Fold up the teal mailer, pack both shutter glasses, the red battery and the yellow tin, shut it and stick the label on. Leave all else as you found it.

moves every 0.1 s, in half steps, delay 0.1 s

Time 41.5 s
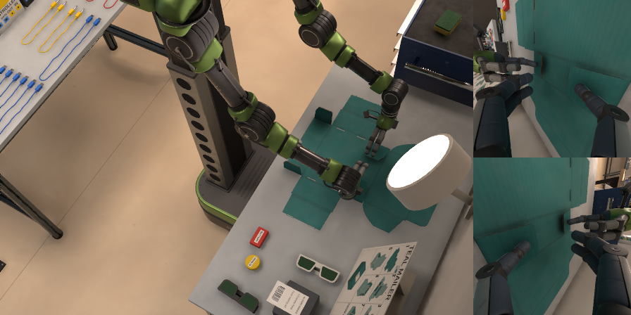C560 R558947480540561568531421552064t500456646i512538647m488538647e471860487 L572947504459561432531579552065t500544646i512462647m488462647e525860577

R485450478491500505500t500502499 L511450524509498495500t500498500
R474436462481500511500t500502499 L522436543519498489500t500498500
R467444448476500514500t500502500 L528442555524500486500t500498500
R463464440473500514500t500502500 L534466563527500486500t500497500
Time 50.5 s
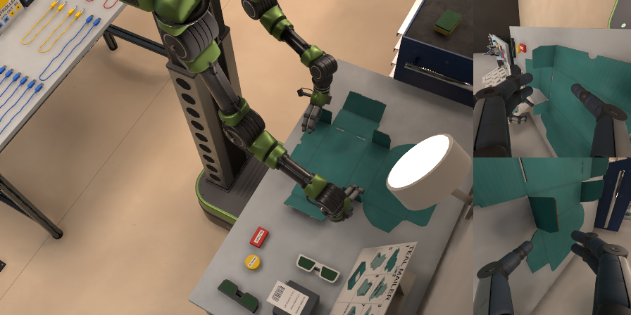C560 R554940454555563555536423553060t500461645i512538647m488538647e465861482 L511935520467558425528582551060t500539645i512462647m488462647e477866621

R567508538514508483500 L375528410470496515500
R555506531511508486500 L378528413472496513500
R541504525509506489500 L387526417473496512500
R529502518 L402522430477496510500
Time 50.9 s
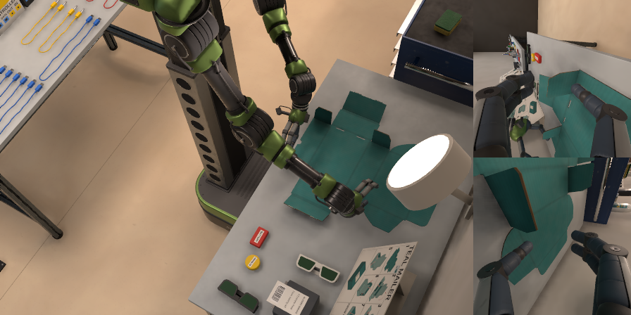C560 R565941459563554556531416545060t500461645i512538647m488538647e471859480 L491939505465542416520590538060t500539645i512462647m488462647e486867622

R516502512504502495500 L424516447481496508500
R508500506 L452508467
hold
hold
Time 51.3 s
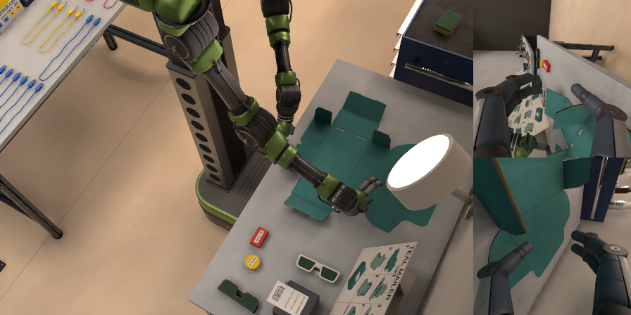C560 R567941460564552557530415544060t500461645i512538647m488538647e473858480 L481941498465534413516594530060t500539645i512462647m488462647e490867618

hold
L500500500
hold
R488498508 L511500493
R472498516 L527498486
